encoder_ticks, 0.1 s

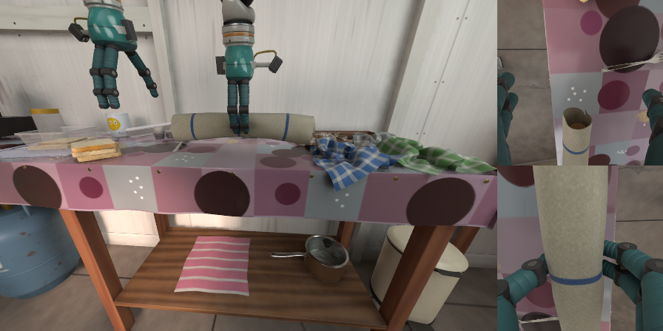R joints 126 27 -82 69 92 -85 -111, 581 63 897, 17 -1 -99, -99 -1 -17, 41, tips 0 -33 145, 12 25 147, -12 25 147. L joints 116 82 -74 94 -83 88 39, 575 313 958, 17 0 -98, 98 -1 17, 126, tips 0 75 145, 12 -74 147, -12 -74 147. Torso joints 375. Base. Head 6 20. Camera 187 9 938, 93 9 -35, 10 -100 0
3482,2358,1111,2838,3097,1085,785,41,0,-33,145,12,25,147,-12,25,147,3364,2981,1208,3122,1100,3053,2491,126,0,75,145,12,-74,147,-12,-74,147,375,0,0,2048,2112,2278

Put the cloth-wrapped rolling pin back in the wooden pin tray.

3501,2355,1121,2811,3110,1066,765,27,0,2,130,12,-3,136,-12,-4,135,3365,2982,1209,3123,1100,3055,2492,126,0,75,145,12,-74,147,-12,-75,147,375,0,0,2048,2113,2277
